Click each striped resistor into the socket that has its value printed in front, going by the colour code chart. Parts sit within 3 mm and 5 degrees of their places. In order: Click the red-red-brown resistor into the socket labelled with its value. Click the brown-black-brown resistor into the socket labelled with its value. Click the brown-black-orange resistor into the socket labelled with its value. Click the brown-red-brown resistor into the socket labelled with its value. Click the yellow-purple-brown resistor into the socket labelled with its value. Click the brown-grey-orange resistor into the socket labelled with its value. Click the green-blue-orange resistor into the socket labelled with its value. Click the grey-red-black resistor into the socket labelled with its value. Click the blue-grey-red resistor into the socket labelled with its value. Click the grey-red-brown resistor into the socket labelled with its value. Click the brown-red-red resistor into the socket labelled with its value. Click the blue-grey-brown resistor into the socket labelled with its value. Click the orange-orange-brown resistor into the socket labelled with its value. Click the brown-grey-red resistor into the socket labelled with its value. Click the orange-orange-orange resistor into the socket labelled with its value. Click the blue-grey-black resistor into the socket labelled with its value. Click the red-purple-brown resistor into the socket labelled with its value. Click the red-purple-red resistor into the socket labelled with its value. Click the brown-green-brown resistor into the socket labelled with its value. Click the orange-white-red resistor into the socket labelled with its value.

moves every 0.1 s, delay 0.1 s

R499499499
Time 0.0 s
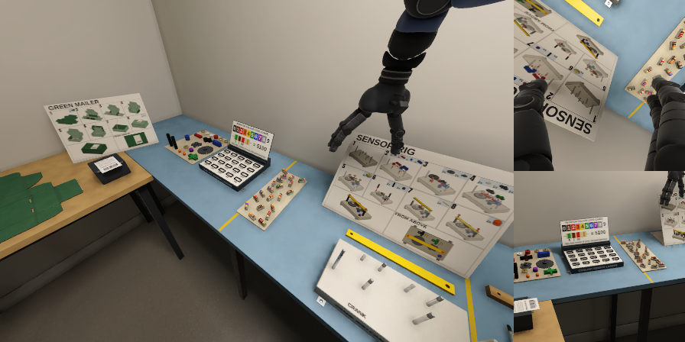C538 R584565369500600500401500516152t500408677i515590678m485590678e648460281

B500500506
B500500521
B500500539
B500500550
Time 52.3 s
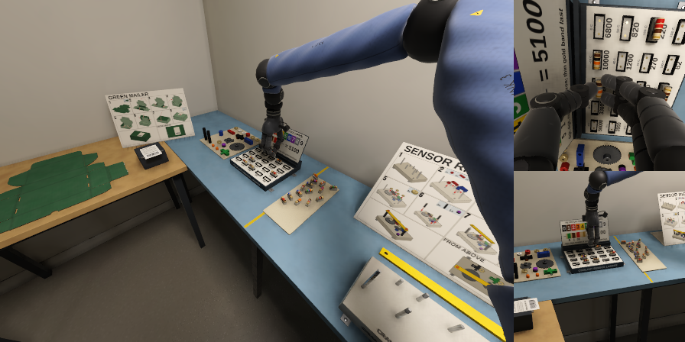C538 R521612436504600502424504435003t500487676i515511678m485512678e582494350

R500509503
R499507500
hold
R498501499
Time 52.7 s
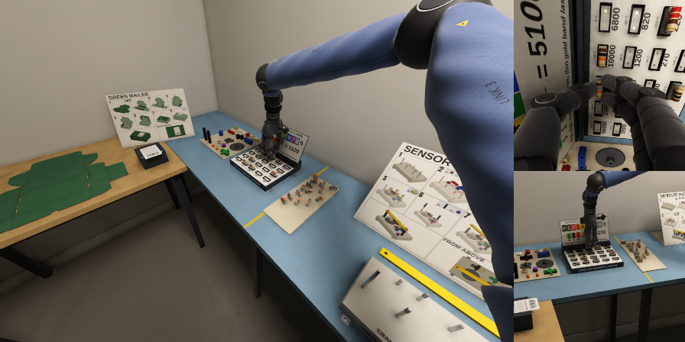C538 R521615437505600502424505435003t500487676i515511678m485512678e581496351

R499499499
hold
hold
hold
R498500499500502500500
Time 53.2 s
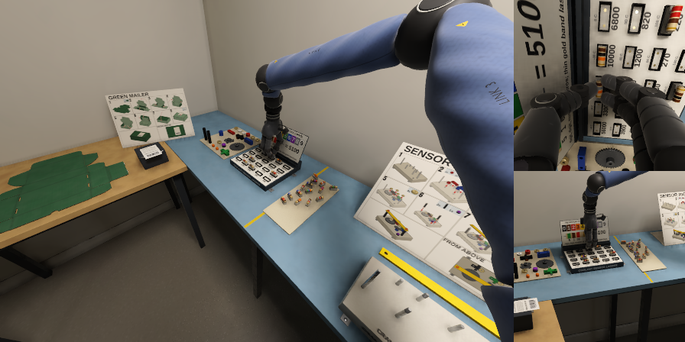C538 R521615437505600503424505435003t500487676i515511678m485512678e582496351

R497502500500503499500
R497503501
R497504501
R498505500
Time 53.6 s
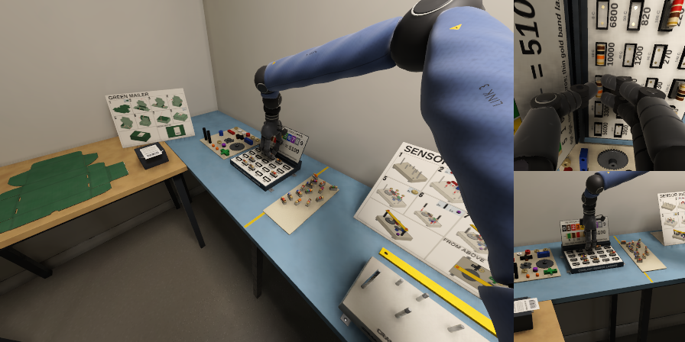C538 R520617438505600502422506437003t500487676i515511678m485512678e580497352

R499506499
R500509499
R500512500e498509504
R500516500e497511505
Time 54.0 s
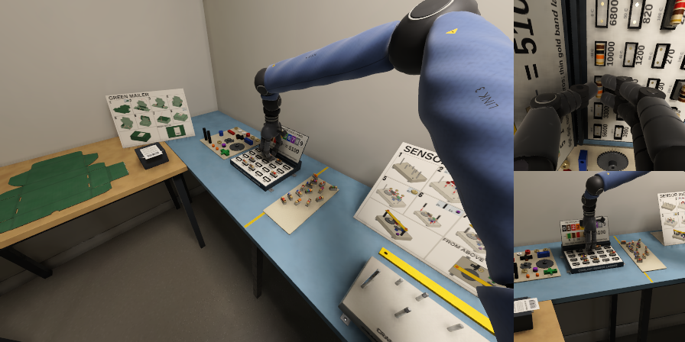C538 R520618438505600503422506437003t500487676i515511678m485512677e580498353

R499518499e498512505
R499519500e499513505
R500517500499500500500e499511504
R500510500
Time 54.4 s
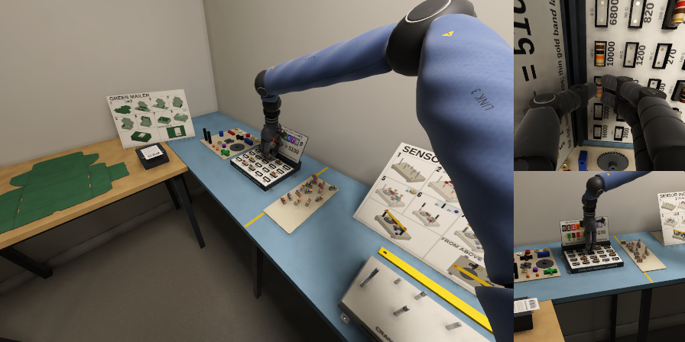C538 R520619439505600503422506437003t500486675i515511677m485512677e580499354

R500503499
R499498499
R499495499
R499495499
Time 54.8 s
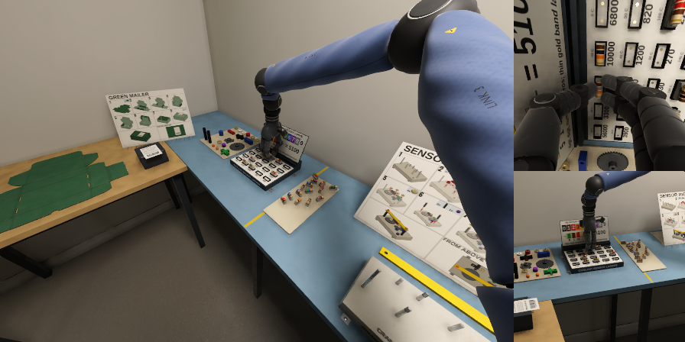C538 R520618438505600502422505437003t500486675i515511677m485512677e580498352

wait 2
Rt500512495i500490496m500491496
Rt500501500i500501500m500500499
R499493499t500499500i500502500m500502500
R499488499t500498500i500503500m500503500
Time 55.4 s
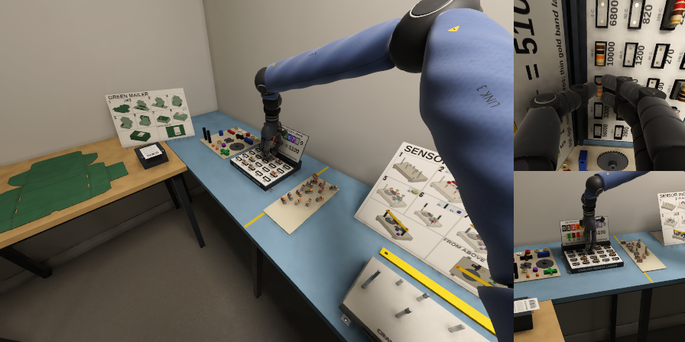C538 R520617438505600502422505437005t500486676i515512678m485513678e580497352

R500484497t500496499i500503499m500503500
R503485493t500496500i500505500m500503500
R510490483t500497500m500503500
R517495472500498500500t500498501
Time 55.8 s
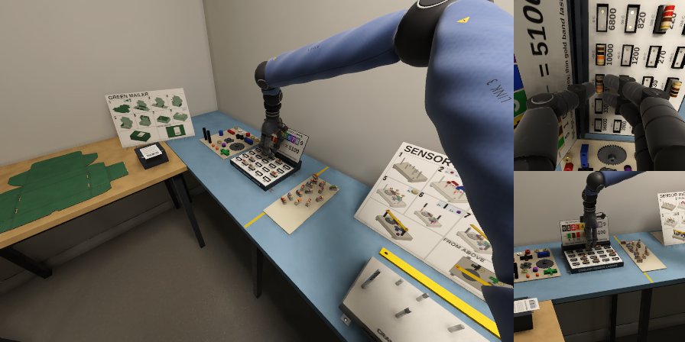C538 R521612437505600502422505437011t500482676i515516677m485516677e581494350

R525498460500491500500e540487484
R529499452500483500500i500501500e545482478
R532498448501474499500t500499500
R532499448501469499500m500500501
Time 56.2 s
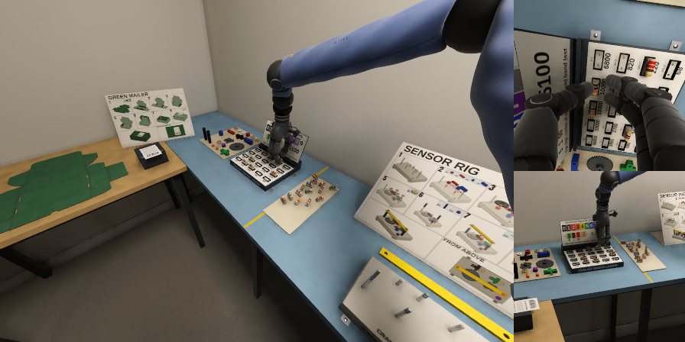C538 R532611419505600504435506425015t500480677i515518678m485518677e603485339

R532499447500466500500
R532499448500466500500e547486466
R531500449501466500500e545488465
R529502452501467500500e545495467
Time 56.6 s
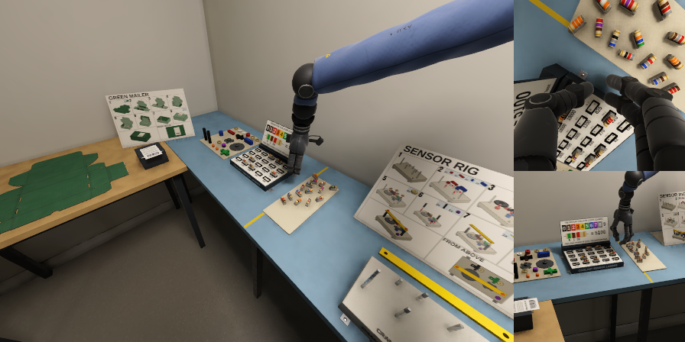C538 R546611397502600509478509403016t500480676i515519678m485519678e623478325

R524507461500471500500e546513477
R518512471499478500500e538521486
R510513484499488500500e522518495
R502509495500495500500
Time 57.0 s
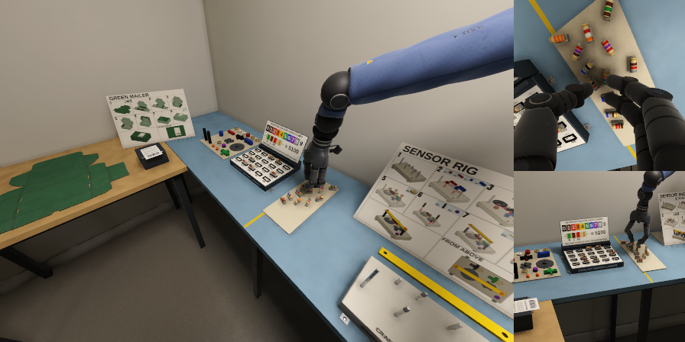C538 R556615383498599510516510402016t500480676i515519678m485518678e638483317

hold
R498501499
hold
hold
